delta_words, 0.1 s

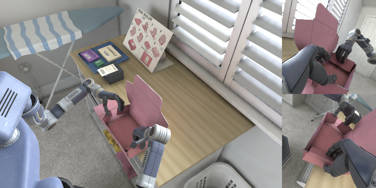R -16 955 580, -7 100 -5, -50 1 86, 28, tips 13 27 124, 21 68 125, 4 73 125, -12 72 121, -28 69 109. L -149 918 760, 27 36 -89, -90 41 -11, 51, tips 15 -14 124, 21 -80 126, 4 -81 125, -13 -81 122, -28 -82 109. Base. Camera 1773, -1 72 69, 100 1 0

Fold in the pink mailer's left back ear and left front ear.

R left 1 up 2 tipaway 0 open 1t500499500i500501500m499500500r500502500l500502500 L down 7 cw 1 tipright 1 close 5t500496500i500503500m500502500r500502500l500501500 B500500500
